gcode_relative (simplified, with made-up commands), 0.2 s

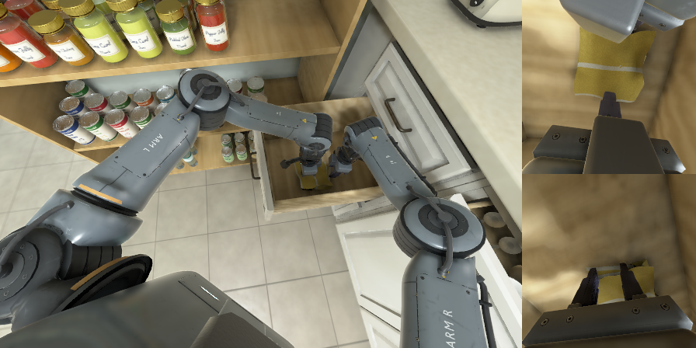R 615 -87 486, 0 -2 -100, -91 -42 0, 39. L 529 13 512, 4 -11 -99, -83 -56 2, 0. Base. Head 31 69. Camera 208 29 1183, 31 19 -93, 52 -85 0

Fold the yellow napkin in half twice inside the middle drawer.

T1 G91 G1 X-0.9 Y6.7 Z1.2 A1.4 B0.2 C2.7 S39.4
T2 G91 G1 X10.9 Y25.0 Z-8.1 A1.9 B1.6 C1.4 S0.0
